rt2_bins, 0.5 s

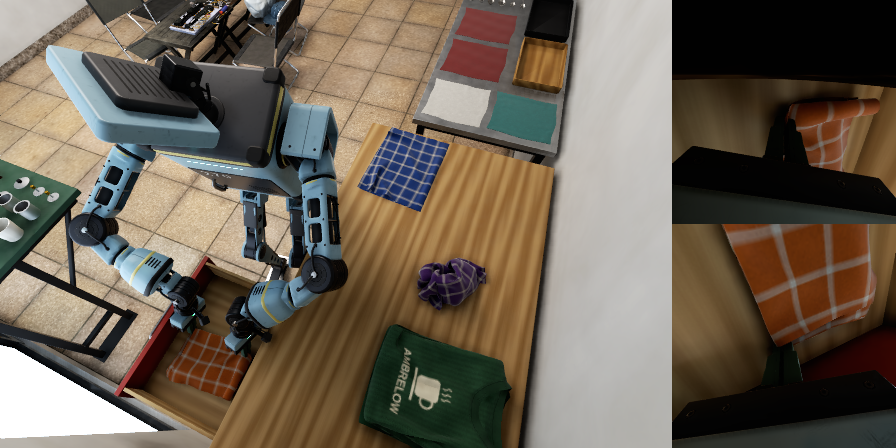R 507 -121 686, 36 -13 -92, 91 -15 38, 2. L 538 93 690, 39 -5 -92, 86 -35 38, 4. Base. Camera 654 488 1852, -48 -16 -86, -22 97 -5

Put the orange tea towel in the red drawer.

0 122 129 129 129 133 129 201 122 129 129 131 132 128 193 128 128 128
